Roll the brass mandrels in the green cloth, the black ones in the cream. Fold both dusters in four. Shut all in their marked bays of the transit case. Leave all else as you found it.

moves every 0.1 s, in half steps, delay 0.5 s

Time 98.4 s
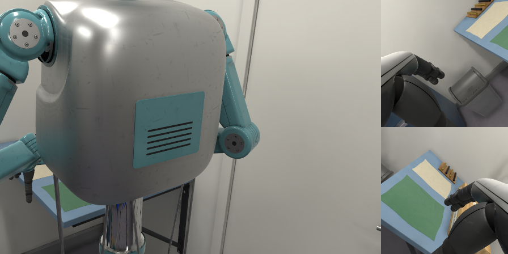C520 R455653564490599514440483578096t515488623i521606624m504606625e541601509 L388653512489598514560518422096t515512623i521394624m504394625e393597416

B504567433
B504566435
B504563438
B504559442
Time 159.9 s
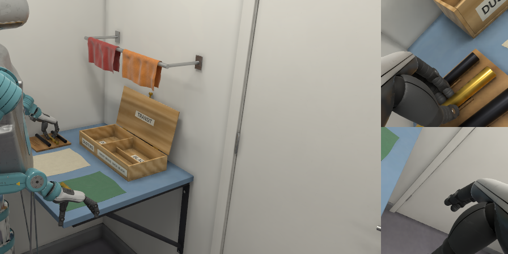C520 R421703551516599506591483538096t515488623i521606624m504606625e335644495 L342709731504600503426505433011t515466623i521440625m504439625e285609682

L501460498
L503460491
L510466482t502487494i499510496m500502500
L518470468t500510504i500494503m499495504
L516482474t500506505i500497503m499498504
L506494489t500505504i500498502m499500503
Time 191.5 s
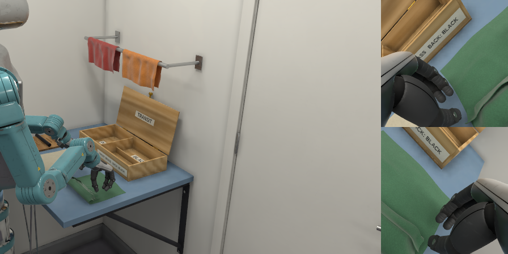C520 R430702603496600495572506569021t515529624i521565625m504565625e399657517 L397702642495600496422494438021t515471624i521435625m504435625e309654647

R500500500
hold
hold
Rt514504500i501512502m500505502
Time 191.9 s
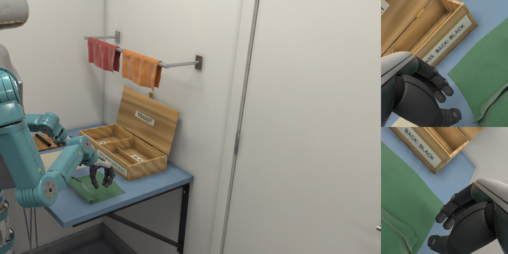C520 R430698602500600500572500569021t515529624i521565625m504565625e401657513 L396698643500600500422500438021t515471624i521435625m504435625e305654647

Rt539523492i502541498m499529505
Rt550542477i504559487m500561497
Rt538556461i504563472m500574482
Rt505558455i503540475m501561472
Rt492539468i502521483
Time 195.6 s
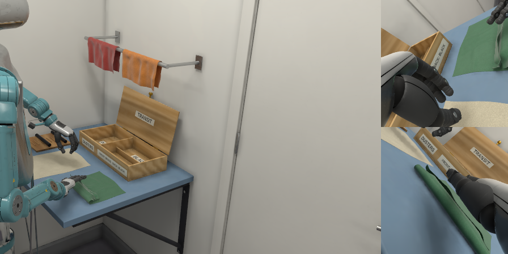C520 R401717601512591539527459587030t555603575i527643597m504654602e384657494 L381694664514599498402514513021t515471624i521435625m504435625e291614683

R500504500
R500508500
R500512500
R500514500
R499514502
R499514502
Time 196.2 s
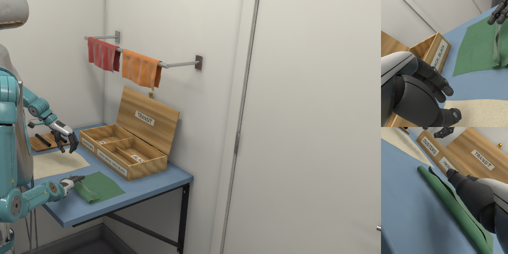C520 R400717601512591540526459587030t555603575i527643597m504654602e383657493 L381694665514599498402514514021t515471624i521435625m504435625e291612684

R500512500
R502510501
hold
hold
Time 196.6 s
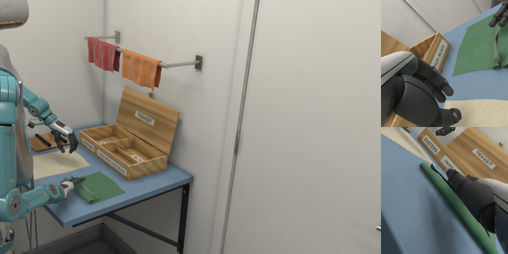C520 R400720601512591540526459587030t555603575i527643597m504654602e381657494 L381694665514599498402514514021t515471624i521435625m504435625e291612684

hold
hold
R500502500
R500504500
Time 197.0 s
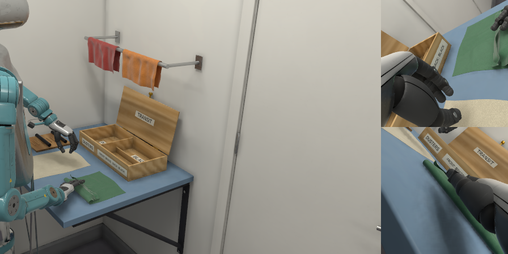C520 R400722601512591540526459587030t555603575i527643597m504654602e380658496 L381694665514599498402514514021t515471624i521435625m504435625e291612684

R498504499
R498504499
R500504500
R500504500
R500504500
R500504500
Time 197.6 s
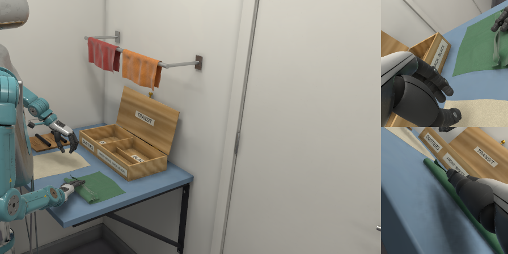C520 R400723601512591540526459587030t555603575i527643597m504654602e380658496 L381694665514599498402514514021t515471624i521435625m504435625e291612684

hold
hold
hold
R504502501
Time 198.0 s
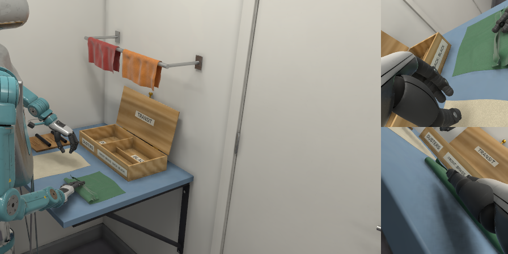C520 R400724601512591540526459587030t555603575i527643597m504654602e379658497 L381694665514599498402514514021t515471624i521435625m504435625e291612684

R507504505
R510506508
R509506510
R510506508
R510506508500500500500
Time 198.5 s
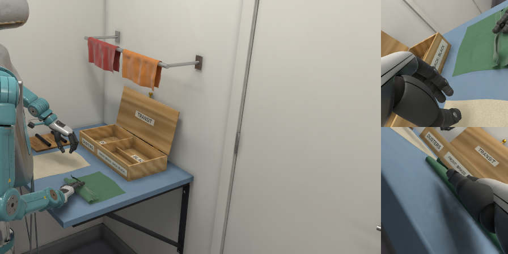C520 R400724601512591540526459587030t555603575i527643597m504654602e379658497 L381694665514599498402514514021t515471624i521435625m504435625e291612684

R512506508
R511506510i500497504
R511504510i500496504
R509504510i500495505
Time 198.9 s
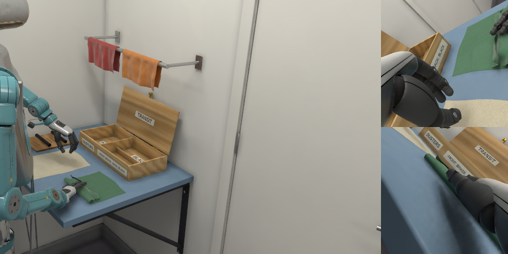C520 R402725602512591540526458587030t555603575i527644596m504654602e380658499 L381694665514599498402514514021t515471624i521435625m504435625e291612684

R510504508i500496504
R510504508i500497504
R510504508i500496504
R508504507
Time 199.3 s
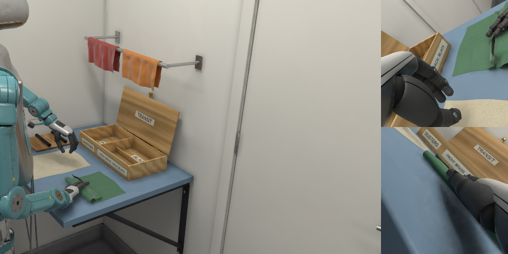C520 R404726604512590541526457587031t555603575i527646594m504654602e381659501 L381694665514599498402514514021t515471624i521435625m504435625e291612684

R505504504i500497503
hold
Ri499499502
hold
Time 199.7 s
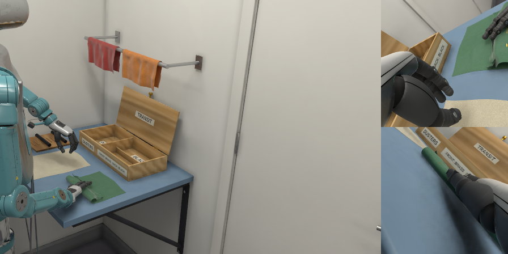C520 R406726606512591541526458587030t555603575i527644596m504654602e383659503 L381694665514599498402514514021t515471624i521435625m504435625e291612684

hold
hold
hold
Ri500498503
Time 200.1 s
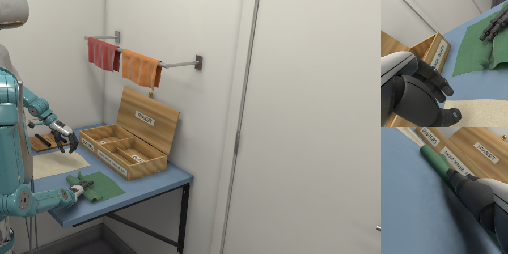C520 R408726607512591541526458587029t555603575i527642597m504654602e385659505 L381694665514599498402514514021t515471624i521435625m504435625e291612684

hold
hold
R498504499i501497504
Ri501496504
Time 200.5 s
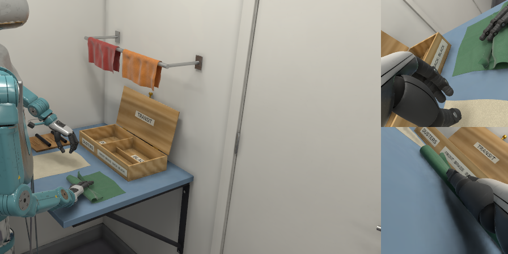C520 R408726607512591541526458587030t555603575i526643597m504654602e385659505 L381694665514599498402514514021t515471624i521435625m504435625e291612684

R499506497i501496505
R497506497i501495505
R494504494i501497503
R490504492i501496504
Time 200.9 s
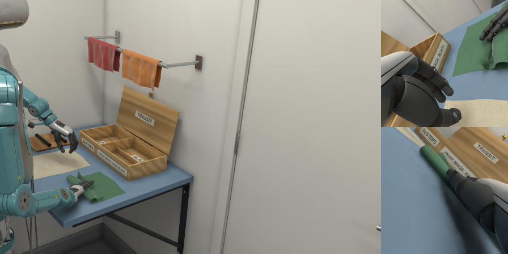C520 R408726607512590541526457587030t555603575i526644596m504654602e385659505 L381694665514599498402514514021t515471624i521435625m504435625e291612684

R489504490i501498502
R489504490
R489504490
R489502490
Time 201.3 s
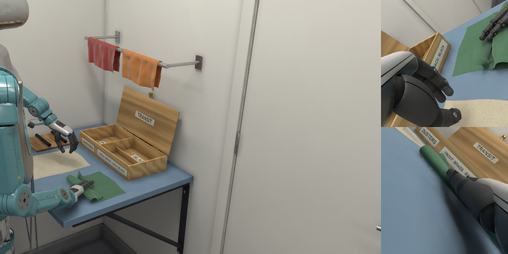C520 R408726607512590541526457587030t555603575i527644596m504654602e384659505 L381694665514599498402514514021t515471624i521435625m504435625e291612684

R489504488
R489504488i501496504
R491504490
R492504493
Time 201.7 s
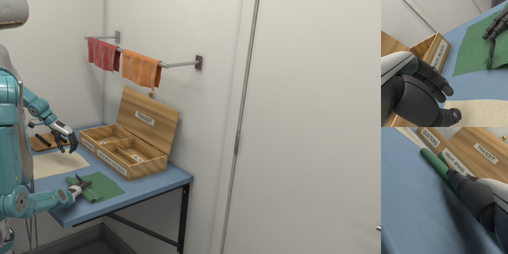C520 R406726606512590541526457587030t555603575i527644596m504654602e383659503 L381694665514599498402514514021t515471624i521435625m504435625e291612684

hold
Ri500495506
hold
hold
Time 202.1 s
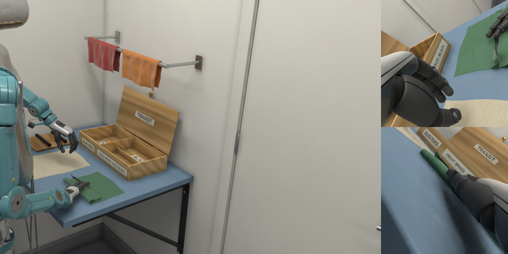C520 R404726604512590541526457587031t555603575i527645595m504654602e381659501 L381694665514599498402514514021t515471624i521435625m504435625e291612684

Ri500495506
Ri500494507
hold
hold
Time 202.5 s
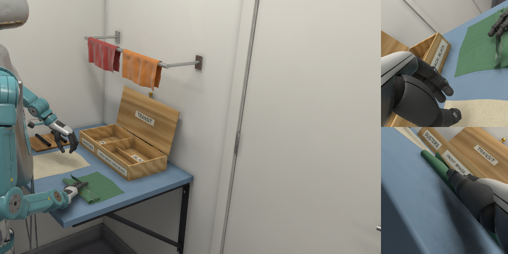C520 R403726603512590541526457587030t555603575i527644595m504654602e380659500 L381694665514599498402514514021t515471624i521435625m504435625e291612684

hold
Ri500494507
hold
L503500499500502500500t500505500i500495500m500495500
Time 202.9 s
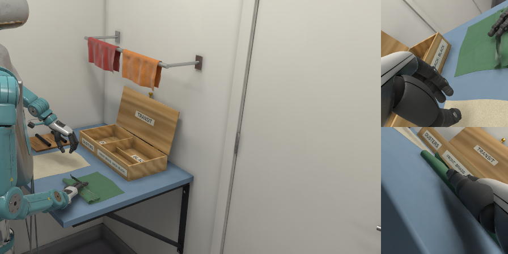C520 R403726603512590541526457586030t555603575i527644596m504654602e380659500 L381694665514599498402514514021t515471624i521435625m504435625e291612684

Ri500495506 L507500492499508502500t500511500i500489500m500489500
Ri500495505 L514500486501514503500t500516500i500484500m500484500
L519500483501518503500t500518500i500482500m500482500
Ri500494506 L520500479501520504500t500519500i500482500m500482500
Ri500493507 L521498478501522504500t500516500i500485500m500485500
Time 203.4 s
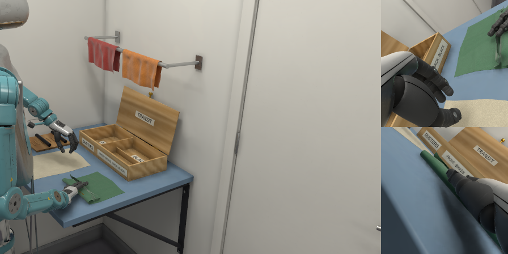C520 R403726603512590542526457586030t555603575i527644596m504654602e380659500 L381694665514599498402514515021t515471624i521435625m504435625e291612684

L521500476502524505500m500490500
L524500473502524505500
L527500471501524504500
L528500469501526504500
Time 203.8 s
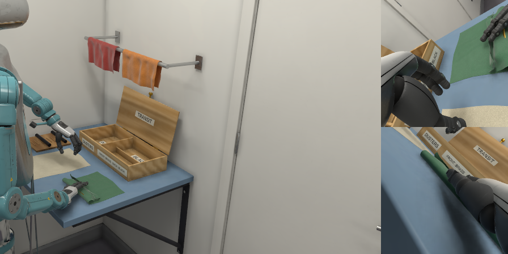C520 R403726603512590542526457586030t555603575i527644596m504654602e380659500 L384694662512599497404512525056t515488624i521417625m504417625e295612686

L531500466502524505500
L532500463503520503500
Ri501494506 L535500459501514503500
L539500454501510503500e548524491
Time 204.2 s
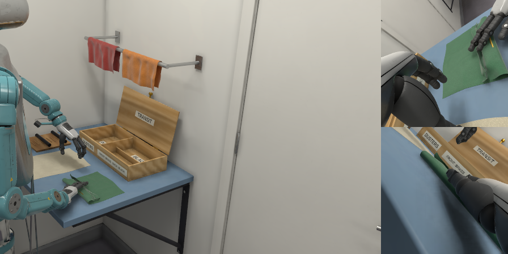C520 R403726604512590542526457586030t555603575i527643597m504654602e380659500 L389694656508600497410508542081t515502624i521405625m504405625e303614687

L543502449501508503500
Ri500494507 L545504446501508503500
L542506447502508501500
L539508450502508501500
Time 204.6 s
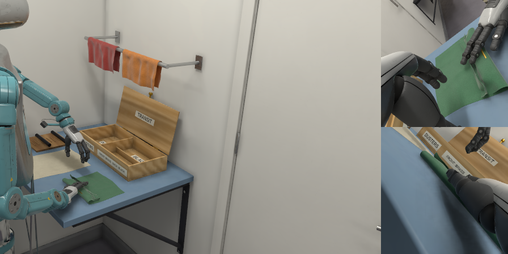C520 R403726604512590542526457586030t555603575i527643597m504654602e380659500 L395694648505600497418505556082t515502624i521405625m504405625e312618687

L535508455502508501500
Ri500494506 L530510462501508503500
L523510470501508503500
L516512480502508501500
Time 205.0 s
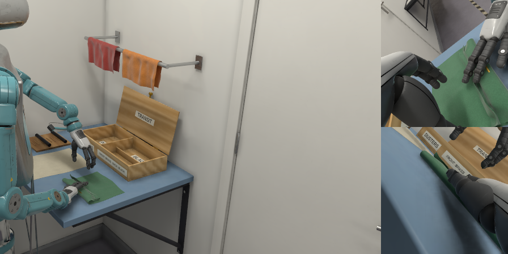C520 R403726604512590542526457586030t555603575i527643597m504654602e380659500 L405695637502600498421503562082t515502624i521405625m504405625e323624684

L508518488
L503530492500502500500
L502540494
L501544496
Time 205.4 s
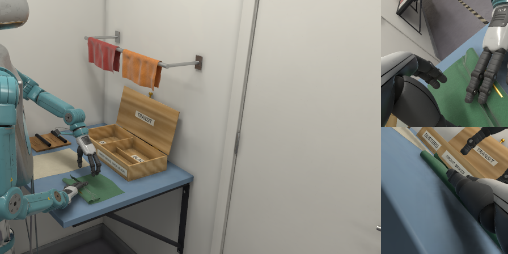C520 R403726604512590542526457586030t555603575i527643597m504654602e380659500 L412697628501600499425501567082t515502624i521405625m504405625e333630679

L499542496
L499536497
L499526497
hold
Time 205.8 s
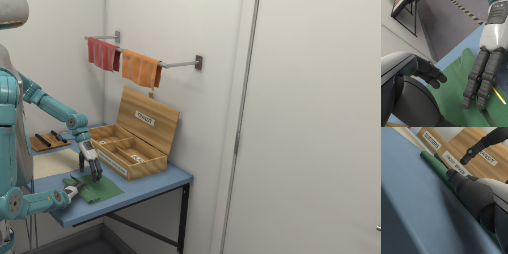C520 R403726604512590542526457586030t555603575i527643597m504654602e380659500 L413702626500600500428500569082t515502624i521405625m504405625e337632676

hold
hold
Ri501495506
L500502500
